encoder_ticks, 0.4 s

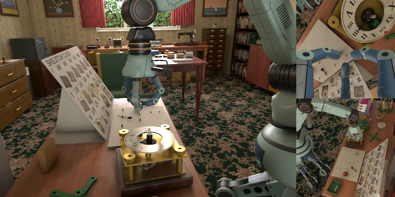R joints -38 18 88 -8 65 2, 404 305 142, 1 1 -100, 78 62 1, 24, tips 0 -20 132, 17 10 132, -18 10 133. Torso joints 143. Base. Camera 200 816 360, 32 -89 -33, -94 -33 -2
1616,2251,3048,1960,2787,2075,24,0,-20,132,17,10,132,-18,10,133,143,0,0,2048

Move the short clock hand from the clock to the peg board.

1515,2283,3030,1945,2789,2094,24,0,-20,132,17,10,132,-18,10,133,143,0,0,2048
